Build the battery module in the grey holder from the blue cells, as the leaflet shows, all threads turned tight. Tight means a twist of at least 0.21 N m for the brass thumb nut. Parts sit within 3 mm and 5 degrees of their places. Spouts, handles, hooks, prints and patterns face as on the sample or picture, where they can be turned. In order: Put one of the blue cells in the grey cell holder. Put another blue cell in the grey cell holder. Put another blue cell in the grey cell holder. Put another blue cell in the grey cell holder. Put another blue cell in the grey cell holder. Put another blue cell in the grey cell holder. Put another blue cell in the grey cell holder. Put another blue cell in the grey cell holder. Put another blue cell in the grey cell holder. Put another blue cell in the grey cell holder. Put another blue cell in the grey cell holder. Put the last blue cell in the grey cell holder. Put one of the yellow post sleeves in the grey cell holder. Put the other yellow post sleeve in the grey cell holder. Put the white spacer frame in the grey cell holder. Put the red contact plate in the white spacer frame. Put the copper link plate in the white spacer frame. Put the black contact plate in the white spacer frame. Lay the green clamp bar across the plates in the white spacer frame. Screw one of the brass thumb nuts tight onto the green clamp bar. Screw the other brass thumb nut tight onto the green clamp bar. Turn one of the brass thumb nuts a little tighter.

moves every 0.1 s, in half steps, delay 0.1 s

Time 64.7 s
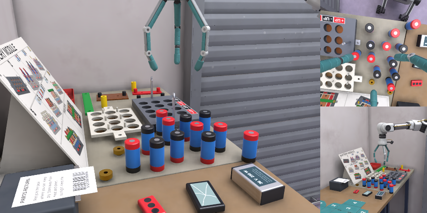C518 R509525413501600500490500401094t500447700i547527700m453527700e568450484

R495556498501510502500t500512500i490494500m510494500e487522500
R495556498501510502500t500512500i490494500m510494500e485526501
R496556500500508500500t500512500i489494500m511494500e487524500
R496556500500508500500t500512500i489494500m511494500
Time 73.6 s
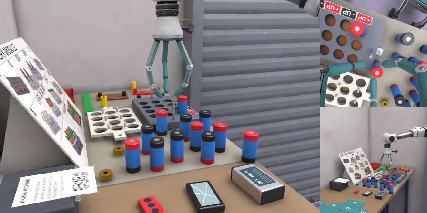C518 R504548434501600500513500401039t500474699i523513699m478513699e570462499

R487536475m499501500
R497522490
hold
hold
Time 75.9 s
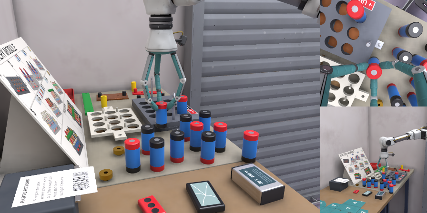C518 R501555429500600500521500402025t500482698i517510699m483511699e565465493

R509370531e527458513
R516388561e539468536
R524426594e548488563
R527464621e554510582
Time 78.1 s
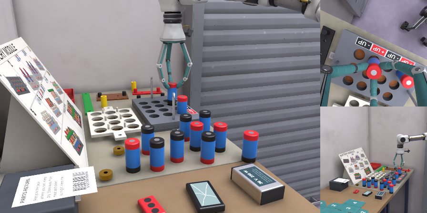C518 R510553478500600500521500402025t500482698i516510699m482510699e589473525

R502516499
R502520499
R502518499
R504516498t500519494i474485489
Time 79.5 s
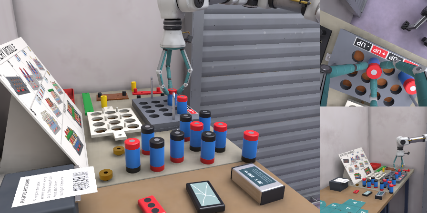C518 R510558478500600500521500402031t500479698i519511699m480512699e589475525

R508418467500506500500i502501500e498468488
R513416435500512500500t500496500i504502500e487458475
R518430400500516500500t500497500m498501500e476452463
R522458374500520500500t500497501i502501500e464456451
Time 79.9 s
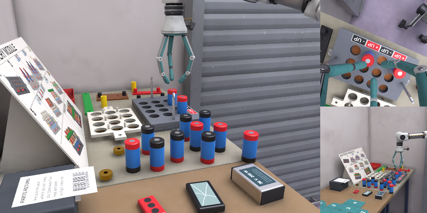C518 R511547473500600500518500402035t500476698i521512699m478513699e589470523

R524484359500522500500
R526502354500524500500i501500500
R527508353500524500500e445472429
R526510351500526500500e446470422
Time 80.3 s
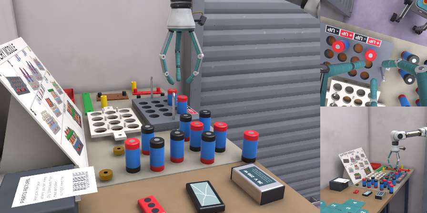C518 R515543448500600500504500400040t500473699i523513699m477513699e582463514

R526510351500526500500e447470415
R525514352498524501500e447476410
R525518357498524501500e450480409
R523530371498522501500e453492414
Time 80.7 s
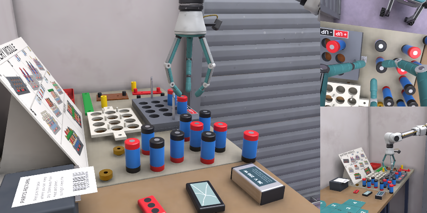C518 R519545424500600501489501401040t500473699i523513699m477513699e572457499

R522542390497518499500e460502426
R514546427497512499500
R508540460
R505524484
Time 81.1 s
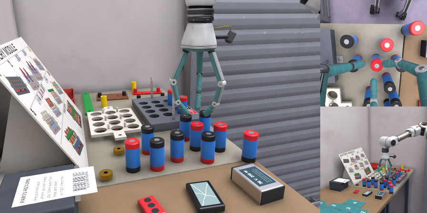C518 R522552407500600500479500402040t500473699i523513699m477513699e565456485

hold
hold
hold
R502512499
R502524499
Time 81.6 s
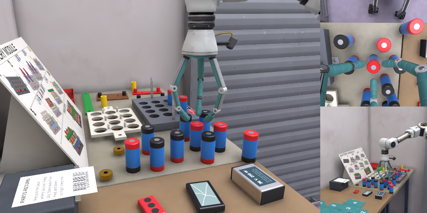C518 R522554405500600500479500402040t500473699i523513699m477513699e564457484

R502534499
R502532499t500503500i498499500m502499500
R502522499501502502500t500505500i496498500m504497500
R502512499t500505500
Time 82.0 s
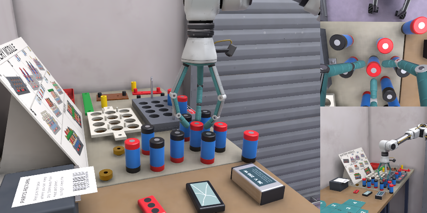C518 R522559406500600500479500402039t500474699i523513699m477513699e563460484

Rt500505500i496498500m504498500
R502500499500500500500t500501500i499500500m501500500
Rt500506498i492495498m509495497
R502496499t500515495i481489493m520489493
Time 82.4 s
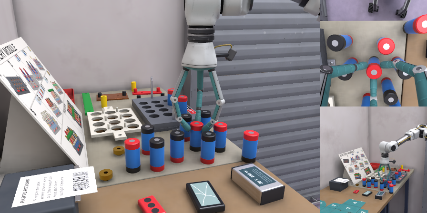C518 R522561406500600500478500402030t500480700i519511699m481511699e562461484

R504486498t500523491i471483487m530483487
R504470498m528484488
R504440498t500520493i472485488m527484488e513476503
R501412502e521464505
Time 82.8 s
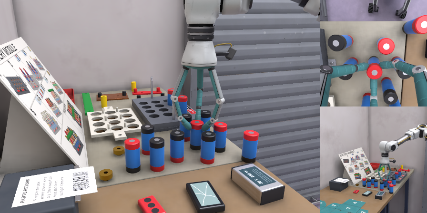C518 R522560406500600500478500402025t500483698i518510699m483510699e563460484

R496386513t500520493i470484487m529482487e530456514
R490374532m529483487e533462525
R480382562e537472542
R474400588e537486555
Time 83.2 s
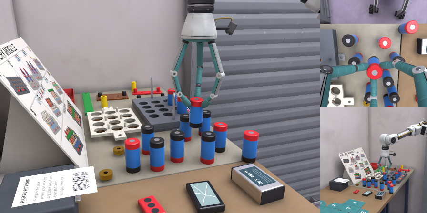C518 R522546407500600500478500402025t500483698i517510699m483510699e567453486

R467424610e538500564
R462442623e533510564
R459454629e534518566
R459464629e530520559
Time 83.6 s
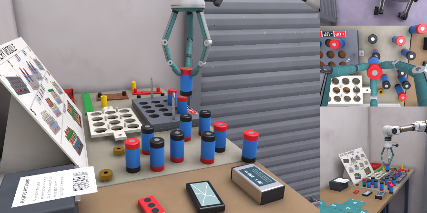C518 R516529425500600499478499402025t500483698i517510699m483510699e574452496

R462488623e523528553
R467520610e515536546
R476568580e504546538
R486602550e495552530
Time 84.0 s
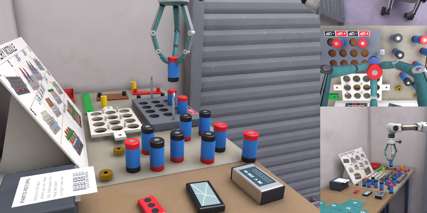C518 R509527446500600499478499402025t500483698i517510699m483510699e579456506

R495616521t500519494e490548519
R501610506
R504584498
R504558498
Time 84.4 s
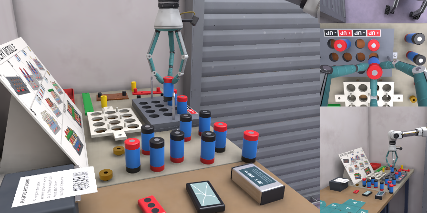C518 R506545452500600500478500402025t500483698i517510699m483510699e578463510

Rt500518494i471485488m529484488
R504510498
hold
Ri472485488m528485488
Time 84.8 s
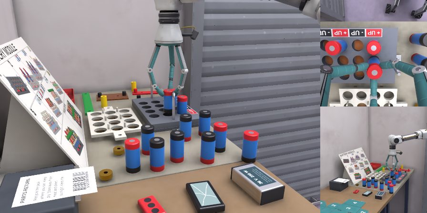C518 R506553452500600500478500402025t500483698i517510699m483510699e577467511

hold
hold
R502498499496500502500
R500498500495500503500
R501500502
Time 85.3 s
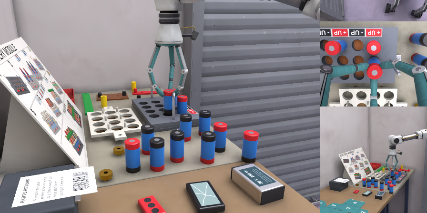C518 R506553453499600499478499402025t500483698i517510699m483510699e577467511

R502502499496500502500
R504506498
R504510498
R504516498i471485487
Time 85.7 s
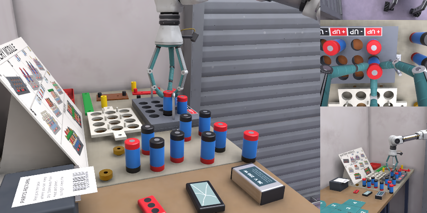C518 R506554453499600497478497403025t500483698i517510699m483510699e578468513

R504522498
R503522496
R502516499m529485487
hold
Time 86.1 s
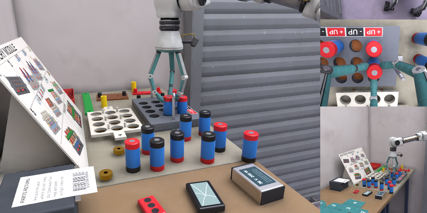C518 R506557453499600497478497403025t500483698i517510699m483510699e577470513

R502500499
hold
Ri470485487m530484487
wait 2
Rt500509497i484492494m515492494
Rt500501500i500500501m500500501
Rt500499500i501500500m499500500
R504494498t500498500i501501500m499501500
R503484496i501501499m499501499
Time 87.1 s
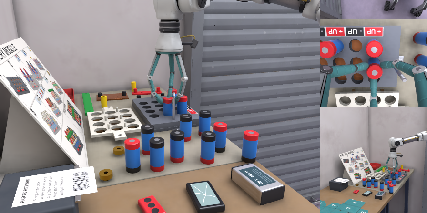C518 R506559453499600497478497403029t500481698i519511699m481511700e577470513

R503470494t500501500i499500500m501500500e503486496
R511444483t500497500i503501500m498501500e502474490
R523424466i502501500m498501500
R543424435502500499500t500496500
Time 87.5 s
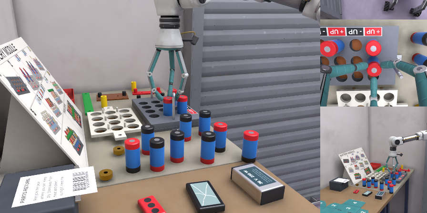C518 R506555452498600497478497403031t500480698i519512699m481512699e578468512

R559434409t500497501i502501500m498501500
R570456387t500497501e486460460
R574472378504500498500e479462450
R577484375m499500500e476464445
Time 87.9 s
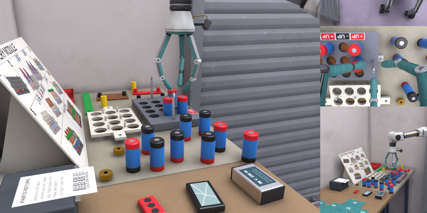C518 R515544439499600498478497402038t500475699i522513699m478513699e577461508

R579490374t500499500e472468438
R578500376e472470433
R576514382501500497500e468478429
R562540402e469490440
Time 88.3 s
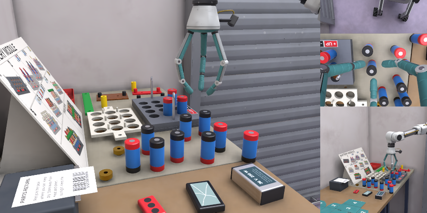C518 R527542418499600499478499402040t500473699i523513699m477513699e573454497

R545562427
R528566458
R515552481
R506528495
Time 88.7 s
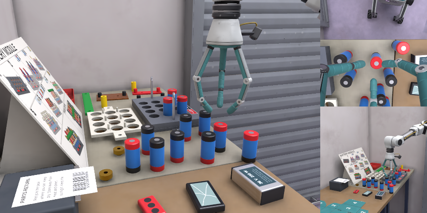C518 R536551405500600500478500402040t500473699i523513699m477513699e568454487

R504512498
hold
hold
hold
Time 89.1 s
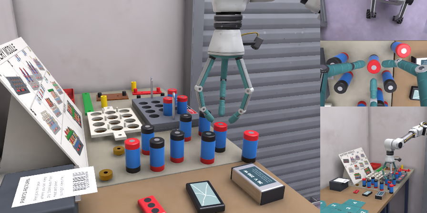C518 R537554404500600500478500402040t500473699i523513699m477513699e566455487

R502510499
R502522499501498502500
R501532497
R501532497t500502500i499499500m502499500
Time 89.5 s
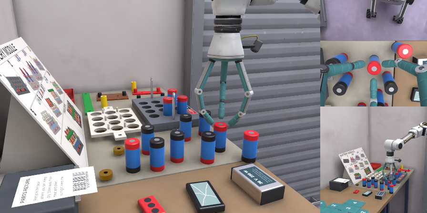C518 R537557404500600500478500402040t500473699i523513699m477513699e566456487

R501522497500500500500t500504500i497498500m504498500
R502512499
Rt500504500i497498500m504498500
Rt500504500i497498500m503498500
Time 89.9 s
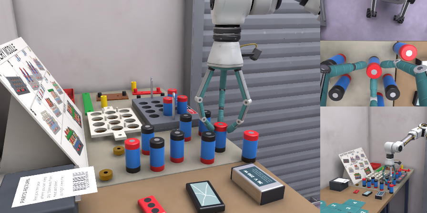C518 R536561404500600500479500402033t500477699i520511699m481511699e565459486

hold
R504496498t500504499i493496498m507496498
R504486498t500513495i481490493m519489493
R504468498t500523491i471483487m530483486e507488501
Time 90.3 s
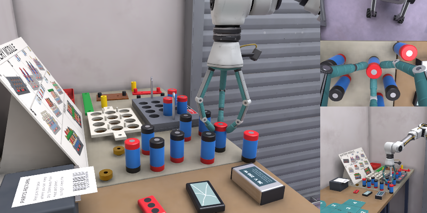C518 R536561404500600500479500402028t500480699i519510699m482510699e565459486

R501434497i471483487e518470504
R500402500i470483487m530483486e528458510
R495376512i469483486
R487370531m530482486
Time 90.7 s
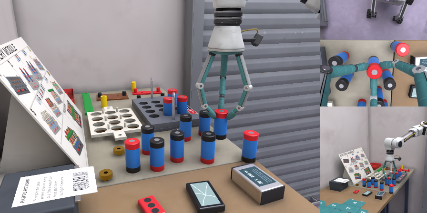C518 R536550404500600500479500402025t500482698i518510699m483510699e567454487

R470388563
R454418594e537502562
R441452616e536516569
R436476628e532528571
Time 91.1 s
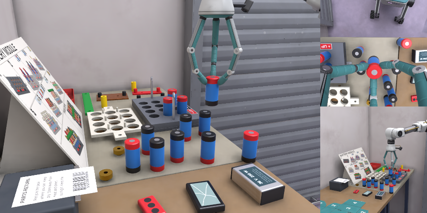C518 R530533415500600500479500402025t500482698i518510698m483509699e574450494

R434492633e528536567
R434498633m531483486e524538560
R434500633e523538553
R434500633e519536544
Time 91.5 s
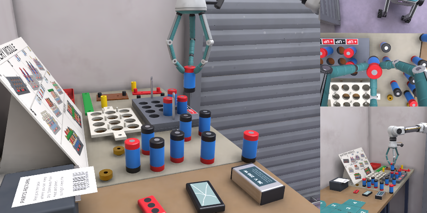C518 R519531438500600499479499402025t500482698i518510698m483510699e579455506

R434500633e515534537
R433506632e511532530
R437528623e504536525
R444556610
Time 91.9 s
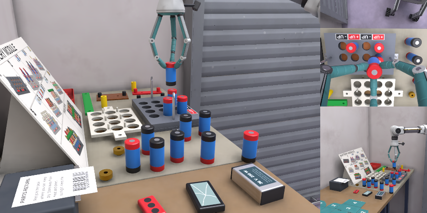C518 R507532460500600499479499402025t500482698i518510698m483510699e582461513

R461584581
R477596550
R491584522
R499560507m532484485e492520502
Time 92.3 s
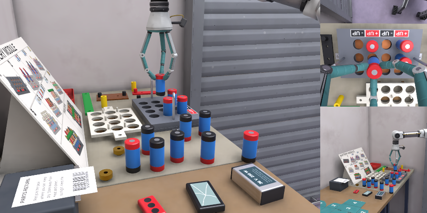C518 R500547474500600500479500402025t500482698i518510698m483510699e582468516

R502530499e496510500
hold
R503500496
hold
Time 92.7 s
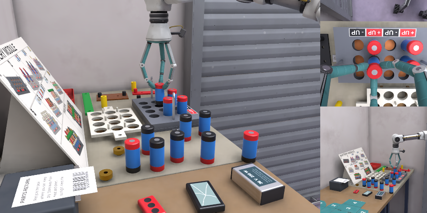C518 R499553474500600500479500402025t500482698i518510698m484510699e581471517

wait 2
R502496499496500502500
R503498501492500502500
R503500501
hold
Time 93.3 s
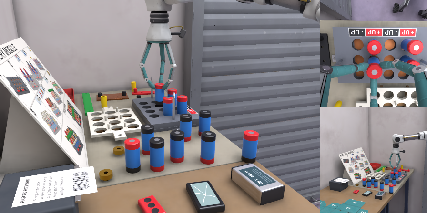C518 R499553475499600498479498402025t500482698i518510698m484510699e582471518

R503504496
R503510496
R504518498
R502522499
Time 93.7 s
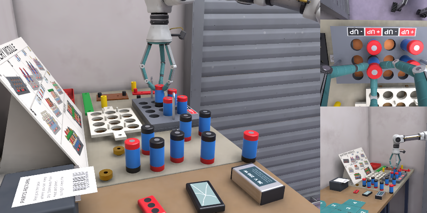C518 R499554474499600496479496402025t500482698i518510698m484510699e582472519

R502520499t500519494i468484486
R502514499
R504506498
R504500498
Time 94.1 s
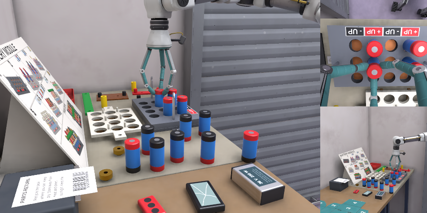C518 R499558475499600496479496402025t500482698i518510698m484510699e582474519

hold
hold
Rt500510497i484491494m516491494
Rt500499500i500500501m500500501
Ri501500500m499500500
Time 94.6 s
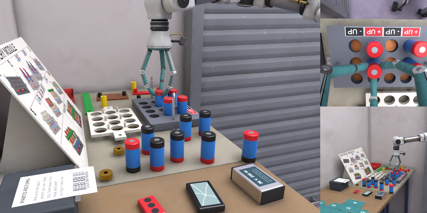C518 R499559475499600496479496402026t500482698i518511699m483510699e582474519

R502494499t500498500i501501500m499501500
R502486499t500499500i501501499m499501499
R502472495t500501500i499500500m501500500
R500450482t500498500i502501500m498501500e497482490
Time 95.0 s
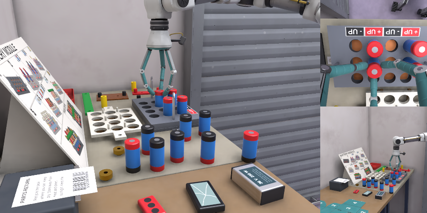C518 R499558475499600496479496402031t500479698i520512699m481511699e582474519

R497436463e489472479
R492444428t500497500i502501500m497502500e473468460
R486462395502500499500t500497501i501500500m497501500e453470439
R483482371t500497501i501500500e443474426
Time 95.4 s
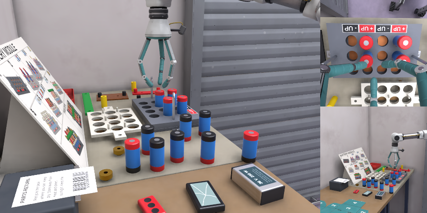C518 R498549467499600496479496402035t500477698i522513699m479513699e580470516

R480490362t500497501e438478415
R481494359503500501500i501500500
R480494357
R480496357t500499500e444490401
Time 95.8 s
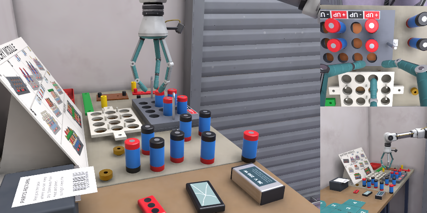C518 R495547445499600498479498402039t500474699i522513699m477513699e571465502

R480496357500500500500
R480494357500500500500
R480496357
R480496357e457506378
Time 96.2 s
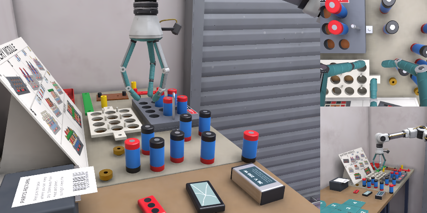C518 R491547421500600499478499402040t500473699i523513699m477513699e561463484

R480496357501500502500
R480494357503500501500
R483498362
R486516381e481530381
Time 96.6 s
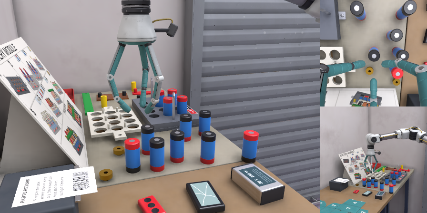C518 R487547397500600500478500402040t500473699i523513699m477513699e555465463

R490534406
R494542440
R498536470
R499524489
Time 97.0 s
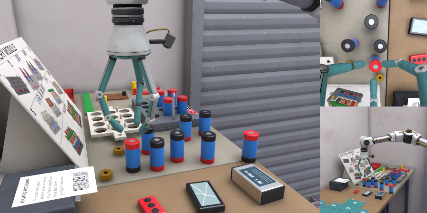C518 R485552382500600500478500402040t500473699i523513699m477513699e553469446

hold
hold
hold
hold
R503510501
